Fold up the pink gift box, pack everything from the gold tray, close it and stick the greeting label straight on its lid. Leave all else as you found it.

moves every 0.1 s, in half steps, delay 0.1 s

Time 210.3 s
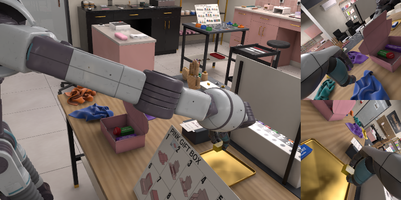C526 R583678511524596514450500586023t521536653i530578655m506580654e507579422 L432653602520598504404521484030t521468653i530417654m506417654e292580643

hold
hold
hold
hold
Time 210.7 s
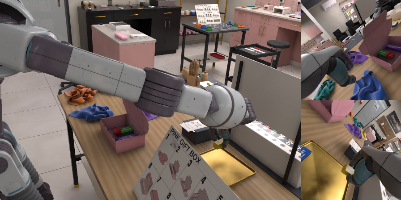C526 R583676511524596514450500586023t521536653i530578655m506580654e507577421 L432653602520598504404521484030t521468653i530417654m506417654e292580643

R496498498
hold
hold
hold
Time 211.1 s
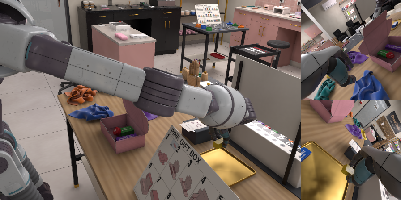C526 R583676510524596514450500586023t521536653i530578655m506580654e507577421 L432653602520598504404521484030t521468653i530417654m506417654e292580643

R459482493
R417464487t503517496e487454411
R399452483501498498500e482444403
R396456484e478452415
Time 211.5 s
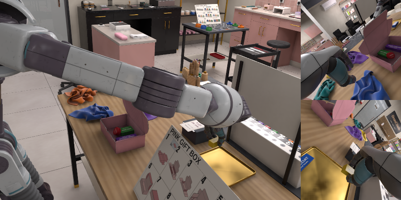C526 R575673509524596513450500587023t521536653i530578655m506580654e506572411 L433653603520598504404521484030t521468653i530417654m506417654e292580643

R398460484e476458423
R400460485e475460429
R402460486e474462436
R398464484e473464442
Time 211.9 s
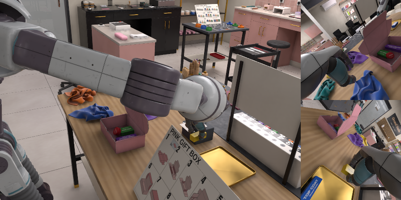C526 R552663506525596514449500586023t521536653i530578655m506580654e500562394 L432653602521598504404521484030t521468653i530417654m506417654e292580643

R396466484499500502500
R396470484499502502500
R394478484e472476452
R393486486499502502500e474478458
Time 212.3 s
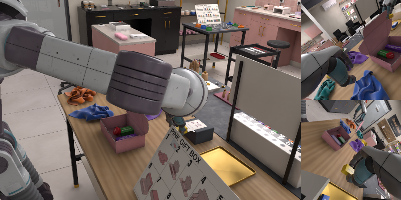C526 R530656503525596514450500587023t521536653i530578655m506580654e494555382 L432653602520598504404521484030t521468653i530417654m506417654e292580643

R395494490e477484466
R394504496501502503500e484490478
R397514513501502503500e499498497
R402522534499502502500e512522517
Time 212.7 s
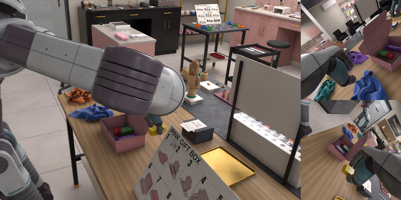C526 R507655500525596513452500588023t521536653i530578655m506580654e489551374 L432653602521598504404521484030t521468653i530417654m506417654e292580643

R417524559500502500500e525536539
R427528573500504500500
R435532584
R444532588502502501500
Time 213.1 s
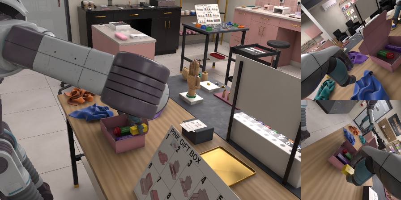C526 R488660511525596512454501589023t521536653i530578655m506580654e495557382 L432653602520598504403521484030t521468653i530417654m506417654e292580643

R450536589
R455546585
R470566568
R485580548e506568555
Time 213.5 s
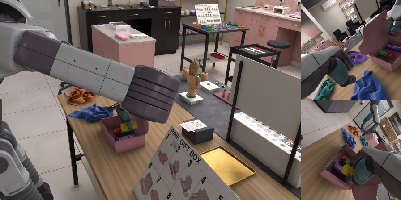C526 R477669530524596512454500589023t521536653i530578655m506580654e502571401 L432653602520598504403521484030t521468653i530417654m506417654e292580643

R495562524e498548530
R499534506e495526509
R504520497e496514500
R500524496e497514501
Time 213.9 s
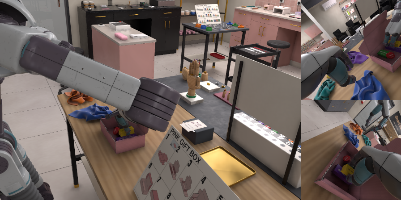C526 R475681537524596512454500589023t522536653i530578655m506580654e503581409 L432653603520598504404521484030t521468653i530417654m506417654e292580643

R500514500e497510501
Re498504499
R502500501500502500500
hold
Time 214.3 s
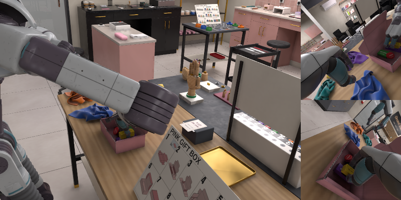C526 R475684537524596513454500589023t522536653i530578655m506580654e502583409 L432653602520598504404521484030t521468653i530417654m506417654e292580643

hold
hold
hold
L498500499
hold
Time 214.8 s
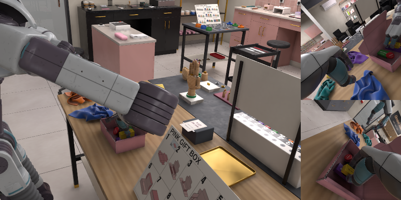C526 R475684537524596513455500589023t522536653i530578655m506580654e502584409 L432653602520598504404521484030t521468653i530417654m506417654e292580643

hold
hold
Rt502509498i500494498m500498499
Rt499500500i500499500m500499500
Rt500499500i500501500m500501500
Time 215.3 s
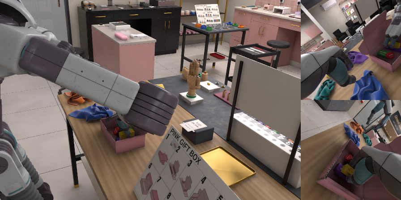C526 R475684537524596512455500589023t522536653i530579655m506580654e502584409 L432653602520598504404521484030t521468653i530417654m506417654e292580643

Rm500501500
Rt500500499i500501500m500502500
Rt500499500i500501500
Rt500495500i500505500m500505500
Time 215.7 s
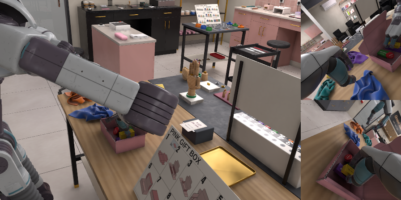C526 R475684537524596512455500589027t521534653i530580655m506582654e502584409 L432653602520598504404521484030t521468653i530417654m506417654e292580643

Ri500507499
Rt500497500i500505500
Ri500502500
hold
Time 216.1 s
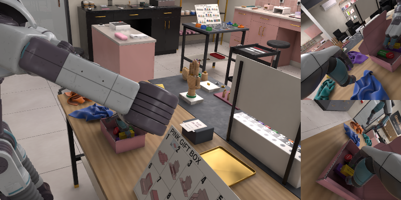C526 R475684537524596512455500589036t521529653i530587655m506587654e502584409 L432653602520598504404521484030t521468653i530417654m506417654e292580643

hold
R496488500501502498500
R490468502503504495500
R479462510504506493500t500497500i500503500m500503501
R469474522502508492500t500493500i500507500m500507501
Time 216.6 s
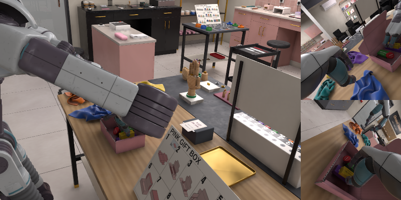C526 R474679537527595513457500590037t521529653i530586655m506587654e501584407 L432653602520598504404521484030t521468653i530417654m506417654e292580643

R461492534502510492500i500507500
R460500540504508493500e490552533
R461506541505508491500e490552538
R461508541505508491500 L500500500
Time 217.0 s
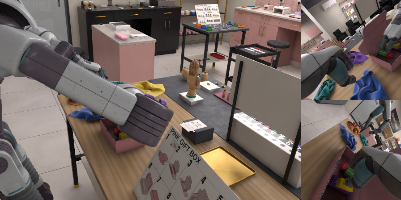C526 R466678544533594513462500593050t521523653i530593655m506593655e499593411 L432653602520598504404521484030t521468653i530417654m506417654e292580643

R467514530504506493500
R483524516
R495532506
R499534502
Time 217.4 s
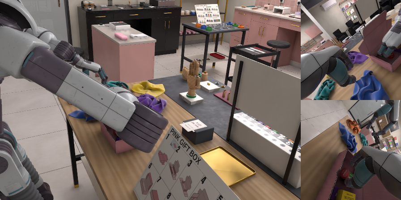C526 R461682550537592513466500594050t521523653i530594655m506593655e497603418 L432653602520598504404521484030t521468653i530417654m506417654e292580643

R499534502
R499534502
R497526501
R497512501
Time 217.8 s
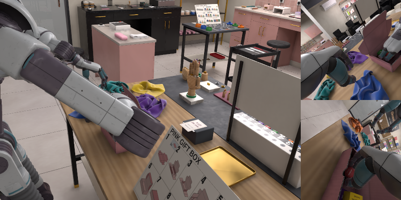C526 R460689550537592513466500594050t521523653i530594655m506593655e494607418 L432653602520598504404521484030t521468653i530417654m506417654e292580643

hold
R500500500
Rt500505500i500496500m500496500
Rt500506500i500495500m500494500
Rt500506500i500495500
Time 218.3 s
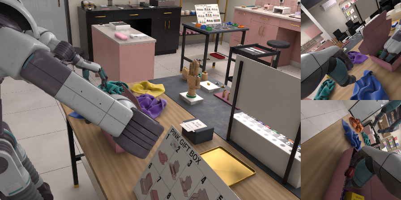C526 R460690550537592514466500594047t521525653i530592655m506592655e494608418 L432653602520598504404521484030t521468653i530417654m506417654e292580643

Rt500505500i500495500m500494500
Rt500504500i500495500m500494500
Rt500499500i500494500m500498499
Ri500494500
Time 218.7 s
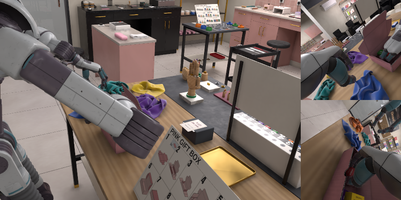C526 R460690550537592514466500594036t521529653i530586655m506586655e494608418 L432653602520598504404521484030t521468653i530417654m506417654e292580643

Rt500502500i500499500m500497499
Rt501508499i500499499
Rt501510499i500499499m500496500
Ri500497499
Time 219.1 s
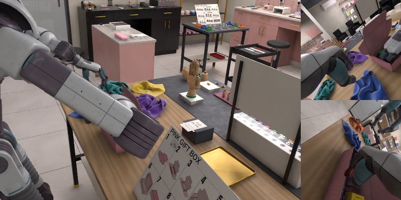C526 R460690550537592514466500594035t522529654i530584655m506585655e494608418 L432653602520598504404521484030t521468653i530417654m506417654e292580643

R496500498497502505500i500495499m500496499
R488498492494502517500
R487498491491500527500t500508498m500495498e523464512
R493500496489498530500e529454519
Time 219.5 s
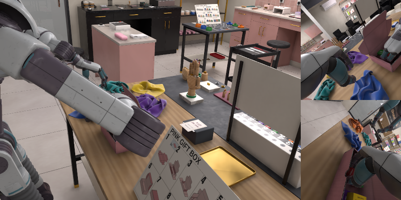C526 R458689549530595511466500594034t522530654i530584655m506585655e495607419 L432653602520598504404521484030t521468653i530417654m506417654e292580643

R500502500489500530500t500509498i500495499e529452526
R502502501488500532500t500510498i500494499
R502502501492500525500
R502502501495500513500m501495499
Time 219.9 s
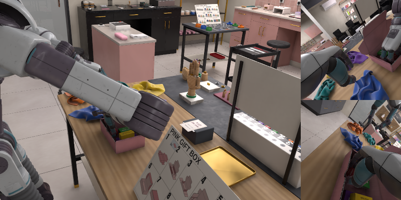C526 R457690549508600503466500594034t521530653i530584655m505585655e501597423 L432653602520598504404521484030t521468653i530417654m506417654e292580643

hold
hold
Rt500508499i499496499m500496499
Rt500503500i500499500m500499500
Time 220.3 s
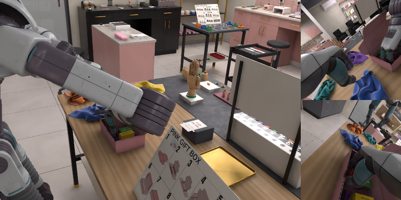C526 R457690549505600502466500594034t521530653i530584655m506585655e502595425 L432653602520598504404521484030t521468653i530417654m506417654e292580643

Rt500499500i500501500m500501500
hold
Rt500499500i500501500m500501500
Rt500499500i500501500m500501500
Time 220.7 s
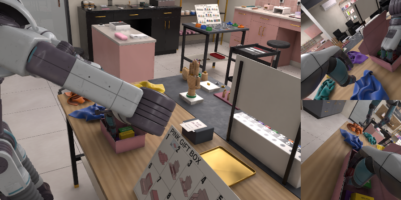C526 R457690548505600502466500594036t521528653i530585655m506586655e502595425 L432653602520598504404521484030t521468653i530417654m506417654e292580643

Rt500497500i500503500m500503500
Rt500495500i500507500m500506500
Rt500496500i500506500
hold
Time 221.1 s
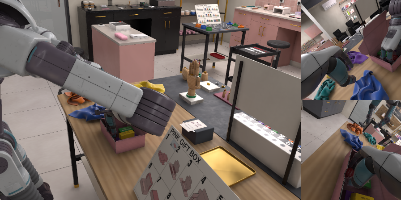C526 R457690549505600502466500594044t521525653i530590655m506590655e502595425 L432653602520598504404521484030t521468653i530417654m506417654e292580643

hold
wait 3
R500496500
R498470499
R499442497
